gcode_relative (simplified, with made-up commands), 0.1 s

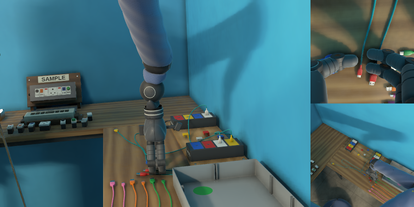R 635 -261 4, 0 -1 -100, -27 -96 1, 15, tips 0 -20 158, 15 18 160, -15 18 160. Base. Camera 340 -1481 537, 23 94 -24, 97 -25 -6

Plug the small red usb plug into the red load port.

G91 G1 X-0.2 Y0.1 Z-0.5 A0.0 B0.0 C0.0 S15.3
